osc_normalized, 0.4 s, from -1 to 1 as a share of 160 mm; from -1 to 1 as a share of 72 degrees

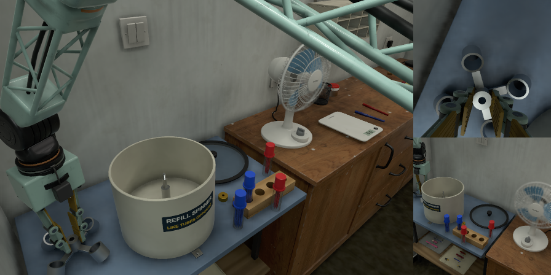R 856 394 59, 0 0 -100, 28 -96 0, 29. Camera 262 418 658, 67 -53 -52, -62 -79 0

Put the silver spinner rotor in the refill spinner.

[0.000, 0.000, 0.204, 0.000, 0.001, -0.007, 1.00]
